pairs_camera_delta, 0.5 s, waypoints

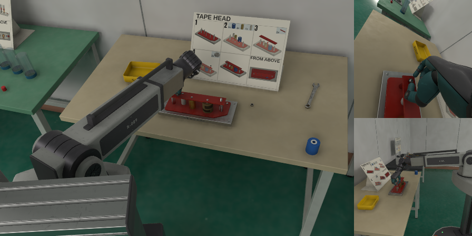R -16 -111 1476, 9 71 70, -63 -51 59, 5, tips 18 30 104, 18 65 105, 7 36 85, -8 31 77, -18 32 68. Base. Camera 1058, -10 -70 -71

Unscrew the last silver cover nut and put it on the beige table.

position x=+0 y=+4 z=-4 rotation rx=+5.9 ry=+43.3 rz=+42.9 grip=-1 thumb thumb_x=+0 thumb_y=+0 thumb_z=+0 middle middle_x=-1 middle_y=+0 middle_z=+2 ring ring_x=-1 ring_y=+1 ring_z=+1 little little_x=+0 little_y=+0 little_z=+3 | base forward=+0 left=+0 turn_left=+0.0
